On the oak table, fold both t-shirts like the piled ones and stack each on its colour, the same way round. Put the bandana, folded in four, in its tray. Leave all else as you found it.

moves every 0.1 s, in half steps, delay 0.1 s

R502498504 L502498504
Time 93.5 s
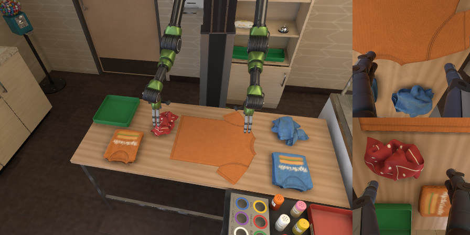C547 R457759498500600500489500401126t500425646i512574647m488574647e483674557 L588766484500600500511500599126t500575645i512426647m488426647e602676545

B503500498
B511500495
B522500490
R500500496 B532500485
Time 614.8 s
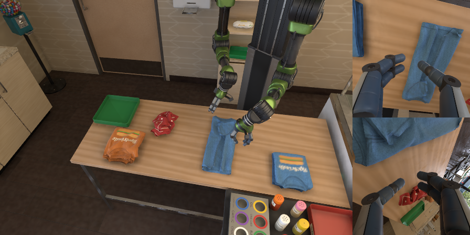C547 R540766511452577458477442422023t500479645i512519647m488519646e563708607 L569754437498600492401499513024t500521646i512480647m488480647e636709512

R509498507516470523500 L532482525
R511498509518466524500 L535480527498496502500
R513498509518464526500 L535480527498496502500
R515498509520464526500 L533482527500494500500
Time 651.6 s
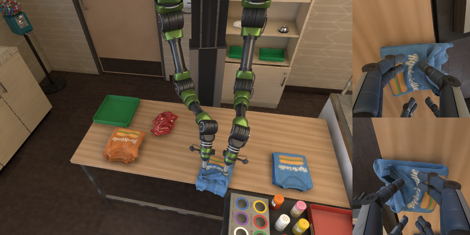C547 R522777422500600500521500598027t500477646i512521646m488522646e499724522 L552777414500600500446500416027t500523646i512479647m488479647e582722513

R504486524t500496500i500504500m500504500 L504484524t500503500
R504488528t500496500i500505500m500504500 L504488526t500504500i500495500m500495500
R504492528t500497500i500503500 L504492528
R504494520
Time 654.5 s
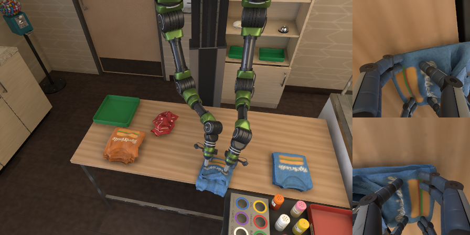C547 R527791432500600500534500594030t500476645i512522646m488523647e500727528 L556791420500600499435499424029t500523645i512477647m488477647e585725518

hold
Ri500502501 Lt500502500
Lt500503501
Li500500499
R498504504m500500501 L500506504
R501504512 L503506514t500503501m500499501
R504504524500498500500 L504506526502498500500i500499500
R505504534i500503502 L507506536t500503501
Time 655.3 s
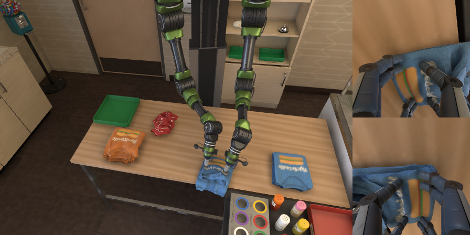C547 R527791432500600500534500594030t500476645i512522646m488523646e500727528 L556791420499600499435499424029t500523645i512477646m488478646e585726518

R506504540500496500500 L508506543
R506504540 L510506545502498498500i500499501
R508506539t500500501i500504501 L510508547502496498500
R508506539502496500500m500502501 L510508545m500497501
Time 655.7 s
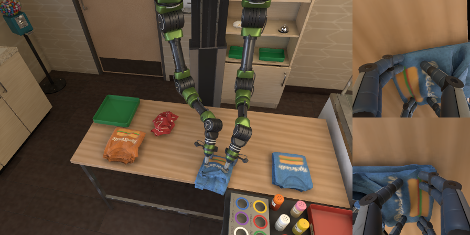C547 R528791437500600499533500595029t500476645i512521647m488522646e499729533 L557791425499600499435499424031t500526646i512477646m488479646e586728524

R508506539i500505501 L510508545t500499500
R508506539 L510508545502496500500
R508506539500496500500i500505501m500502501 L510506545t500498500m500497501
R508506539t500501500i500505501m500502501 L510506545m500496501
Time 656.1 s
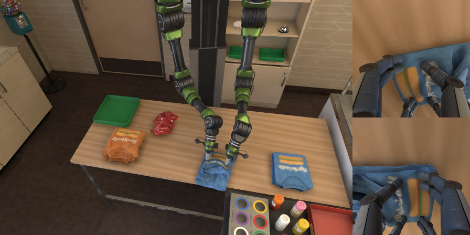C547 R530791442500600500531500595030t500476646i512522647m488522647e498731537 L559791431499600499437499423031t500526646i512477647m488478646e588731530

R508506539t500501499 L510506545504498498500
R508506539502498502500i500505501m500503500 L510506543504496498500t500498500
R506506540502496502500 L510508543
R506506540i500505501 L510508543
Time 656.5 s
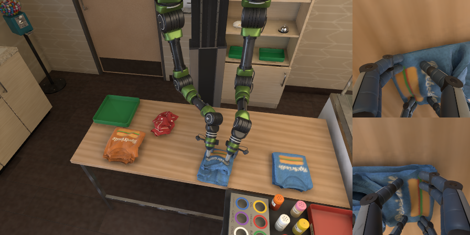C547 R531791447500600499530500596029t500476646i512523647m488522647e497733541 L560791437499600499438499421030t500525646i512477647m488477647e589733536

R506506540500496500500 L512508545502498500500t500498499
R508504539 L512506545502496500500m500496501
R508504539500496500500 L512506545
R508504539t500499500m500502501 L510506543502496498500
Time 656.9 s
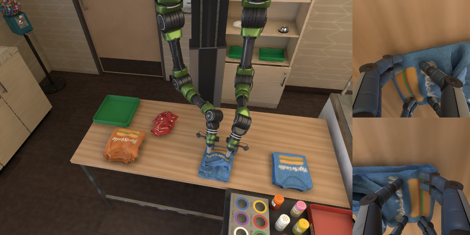C547 R532791453500600500528500596030t500476645i512523647m488523646e495734546 L562791443499600499440499420029t500523645i512477647m488477647e590735542

R508506539 L510506543
R506506540502498500500 L510506543502496498500
R506506540502496500500 L510506545t500500501
R506504540 L510506545
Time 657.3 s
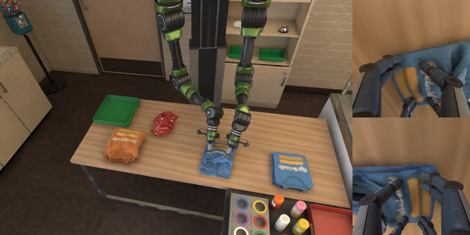C547 R534791458500600500526500596030t500476645i512523646m488523647e494735550 L563791449500600499441499419029t500523645i512477647m488477647e592736548

R508504539500496500500 L510506545502498500500
R507504537 L510506545502496500500
R507506537500496500500 L510506545t500501500
R508506539m500501501 L510506545t500501500m500497500
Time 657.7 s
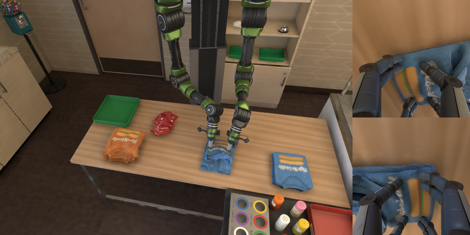C547 R535791464500600500524500597031t500476645i512523646m488523647e492736553 L565791455499600499442499418030t500524646i512477647m488477647e593736555

R508504539 L510506543502498498500t500499500
R506504540500498500500t500500501 L510506543502496498500t500499500
R506506540500496500500 L510506543m500498501
R508506539 L510506545502496500500m500498501
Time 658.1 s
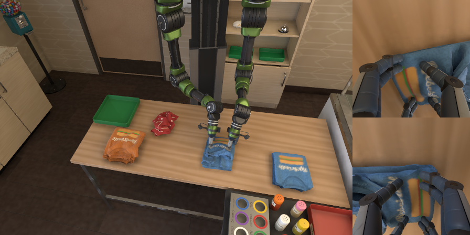C547 R536791469500600500523500597030t500476645i512523646m488523647e490736557 L566791461500600499444499417031t500524645i512477647m488477646e594737561

R505506538 L510506543
R504506528502498502500 L507506534
R502506518
Rm500502500 Li500501500m500498501
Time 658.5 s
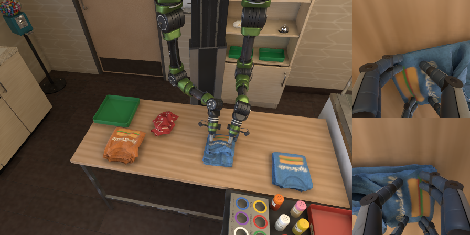C547 R537791474500600499521501598030t500476646i512523646m488523647e488736560 L567791467499600499445499416030t500524645i512477647m488477646e595736567

hold
Rt500500499m500503500
R498504504500500500500
hold
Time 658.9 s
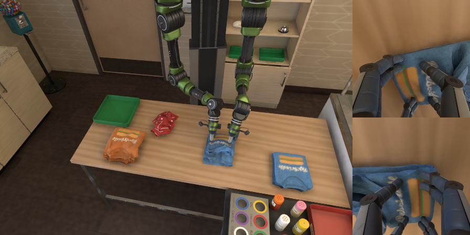C547 R537791475500600500521500598030t500476645i512523646m488523646e488736560 L567791468499600499445499416030t500524645i512477647m488477647e596736567

R498500504m500502501
R498494504i500502501
R498492502t500505499i500496499m500496499
R498492500t500513496i500489497m500490497 Li500499500m500497501
R495494494t500521491i500482494m500483494
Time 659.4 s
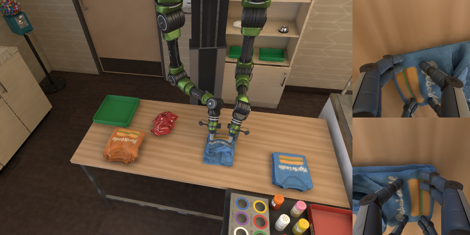C547 R537791475500600500521500598026t500478644i512521646m488522646e488736560 L567791468499600499445499416030t500524645i512477647m488477647e596737567

R495494488t500525488i500479492m500479492 Lt500499500
R494496480t500519491i500483494m500483494
R494498474t500513495i500488496m500487496
R491500469i500487495
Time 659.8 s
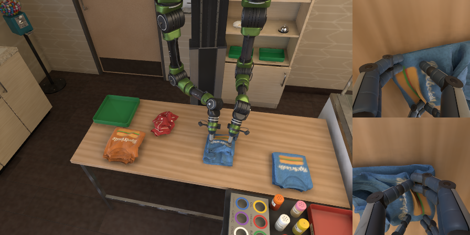C547 R536790472500600500521500598000t500496638i512508643m488508642e489736559 L567791468499600499445499416030t500524645i512477647m488477647e596736567

R489500465t500514493i500485494m500486494
R489500461t500515492i500484493m500484493
R488500459t500516491i500483492
R488500459m500484493 Lt500499501
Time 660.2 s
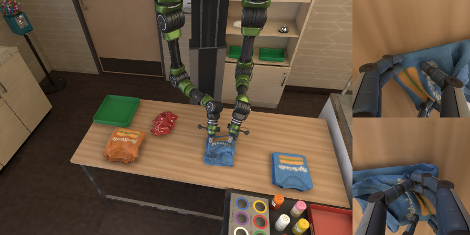C547 R535790466500600500521500598000t500497639i512507643m488507643e491736555 L567791468499600500445499416030t500524645i512477647m488477647e596736567

R489500461t500517490m500483492
R489500465i500482492
R489500467 Lt500499500i500501500
R489500467i500482491
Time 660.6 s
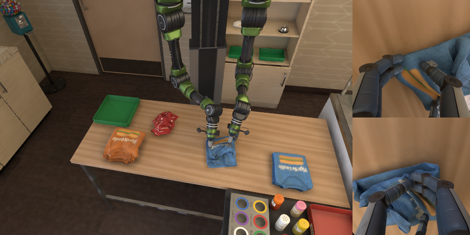C547 R533790461500600500521500598000t500497639i512507644m488507644e493735552 L567791468499600499445499416030t500524646i512477647m488478647e596736567

R489500467 Lm500496501
R489500467i500482491
R489500469
R491498471 L502506504m500499500
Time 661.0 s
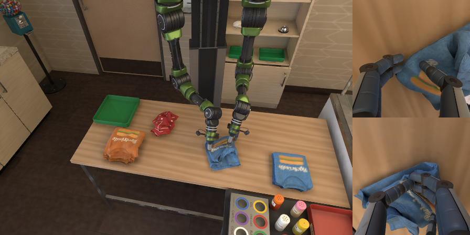C547 R532790455500600500521500598000t500497639i512507644m488507644e494734548 L567791468499600499445499416031t500524646i512477647m488474647e596736567

R491500471 Lm500502499
R489500471
R489500471 Lt500499499
R489500471t500517490 Lt500498499m500501500
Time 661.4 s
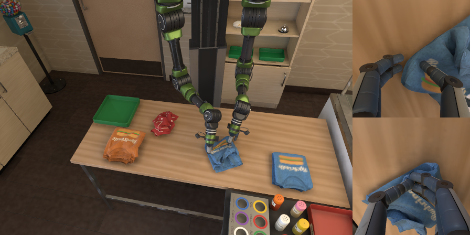C547 R531790451500600500521500598000t500497639i512507644m488507644e495734545 L567791468499600499445499416031t500525646i512477647m488476647e596736567

R489500471m500482491 Lm500501500
R489500471
R489498471t500517490 Lt500495499
R490500473
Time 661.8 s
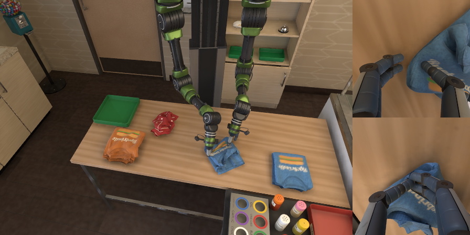C547 R530791447500600500521500598000t500497639i512507644m488508644e496733542 L567791468499600499445499416033t500527646i512477647m488477647e596736567

R489500471 Lt500493499
R489500471t500518489
R487498471i500481490 Lt500492499
R488500473m500480490 Lt500491499
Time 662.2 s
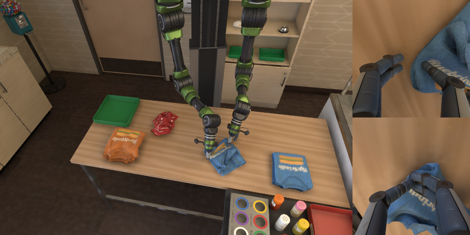C547 R529791442500600500521500598000t500498639i512507644m488509645e497731538 L567791468499600499445499416034t500528646i512477647m488477647e596736567

R490498473 Lt500490498
R490500475 Lt500488498
R490500477 Lt500487498
R488500479 Lt500486497
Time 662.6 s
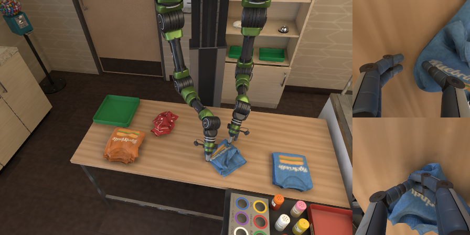C547 R528791438500600501520499598000t500498639i512507644m488509645e497730535 L567791467499600499445498416035t500529647i512477647m488477647e596736567

R488500481 Lt500485497
R488500483t500517490 Lt500484496
R491502487i500480490m500478489 Lt500483496
R491502489 Lt500482495
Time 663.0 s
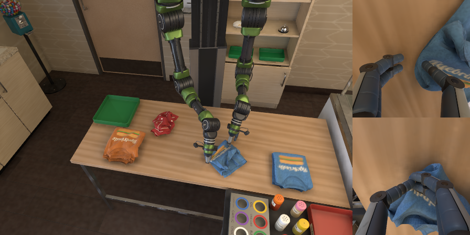C547 R528791436500600501520499598000t500499639i512508645m488510645e498730533 L567791467499600499445498417035t500529647i512477647m488477647e596736567

R491504491 Lt500481495
hold
Ri500479489m500476488 Lt500480494
Lt500479494
hold
Lt500479493
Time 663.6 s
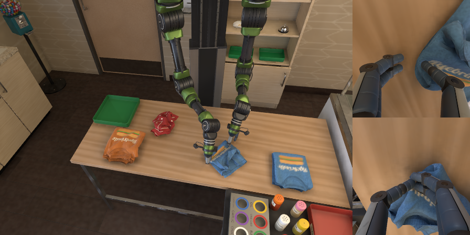C547 R528792436501600501520499598000t500499639i512508645m488511646e498729532 L567791467498600498445498417033t500527646i512477647m488477647e595736567

Lt500478493
hold
R498498498 L507508513504498496500t500478493
R504498504 L509508515506498495500
R509498507 L510510517
R511498511 L509508515506498495500
R509498511498502502500 L509508515506498495500t500479493
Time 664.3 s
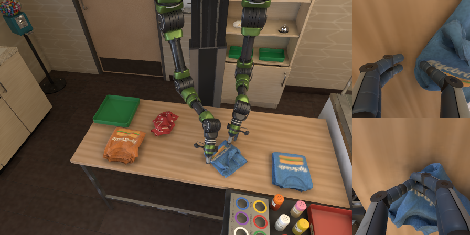C547 R529792436501600500520499598000t500499640i512508645m488511646e498729532 L567791467499600499445499416030t500524646i512477647m488477647e596736567

R509498509 L509508513506498495500t500480493
R505498508498502502500 L509504511
R502498504 L507500509i500501500m500501500
R500498502498502502500 L507494505
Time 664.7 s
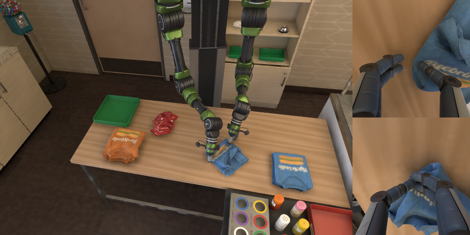C547 R531791438500600500521500598000t500499640i512508645m488511646e499730534 L567791468500600500446500416025t500520645i512477647m488477647e596736567

L506488503t500492498
L506480501t500499500i500501500m500502500
L504472498t500500501i500503500m500503500
L501466494t500495498i500503499m500503499
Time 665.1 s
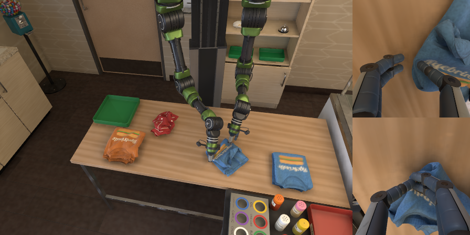C547 R532791438500600500521500598000t500499640i512508645m488511646e499730534 L568790468500600501446501416026t500521645i512478647m488478647e595737566

Rt500517489 L501464492t500498499i500502500m500502500
L502476496t500489497i500504499m500505499
L502482498t500482494i500510497m500510497
R498500502m500481490 Lt500478491i500515495m500515495
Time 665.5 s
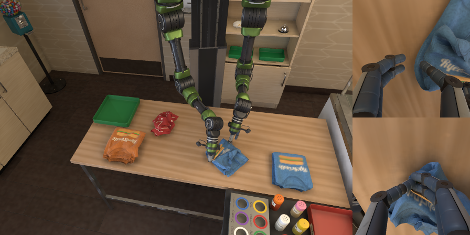C547 R531791438499600500521501598000t500499639i512508645m488507644e499730534 L568785466501600502446502416023t500522645i512482646m488481646e595737565

Lt500505502i500497501m500496501
Lm500492503
Li500490503
hold
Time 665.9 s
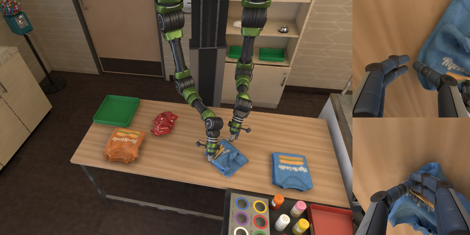C547 R531791438499600499521501598000t500499639i512508645m488506644e499730534 L568784466501600502446502416013t500515644i512486645m488485645e595737564

Ri500479489
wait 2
R500498502 L493496495500498500500t500496500i500503500m500503500
R500496502500498500500 L487494485498496500500t500494498i500504499m500505499
R500494502500496500500 L482494479t500497500i500502500m500503500
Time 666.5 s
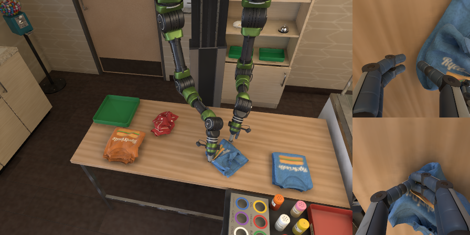C547 R531791438499600499521501598000t500499640i512508645m488506644e499730534 L568784466501600502446502416021t500520645i512482646m488482647e595737564

R500494502 L480494478498496500500t500496500i500504500m500504500
R500494502500494498500m500481490 L480496478498494500500i500503501m500504501
R500494502500494498500 L482496479t500496500i500504500m500504500
R502496502500492500500 L484496483498494500500t500496500i500504500m500505500
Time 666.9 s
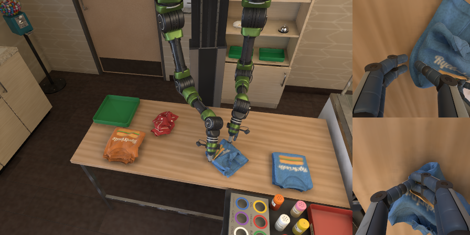C547 R531791438500600500519500598000t500499639i512507645m488506644e499730534 L565783462501600501449501414010t500514645i512486646m488488647e594737560

R506496503500490500500 L485496485t500496501i500505500m500505500
R510498505500486500500 L487498487498496502500t500496500i500504500m500505500
R512498505500484500500 L489500487t500496500i500505500m500505500
R514500505500482500500 L491502489498496500500t500496500i500505500
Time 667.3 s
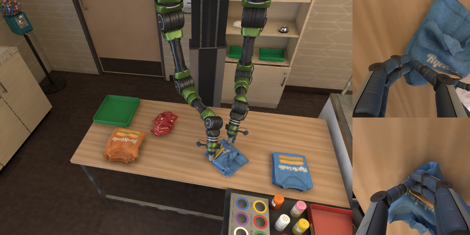C547 R532790438500600500514500599000t500499639i512507645m488506644e499730534 L563782459501600500451501413001t500510646i512491646m488492647e593737558

R516500505500482500500 L493504491500496500500t500498499i500501499m500502499
R514500505500480500500 L495508494500496500500t500490495i500507497m500509496
R515500507500480500500 L496512496t500480489i500515493m500517492
R512500505500482500500 L496516498t500473482i500522488m500523487
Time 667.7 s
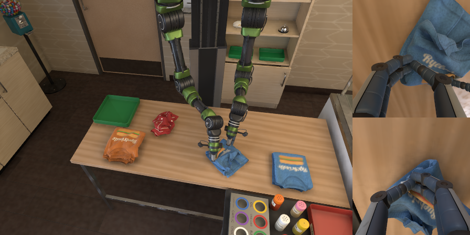C547 R535790439499600500503500600000t500499639i512507645m488506644e499730535 L561784458500600500453500412000t500504644i512496645m488497646e593736556

R510500505500486498500 L498518498m500522487
R504500504500488498500 L498522500t500477484
R502502502500490500500 L500524500
R500502502500492500500 L500526500
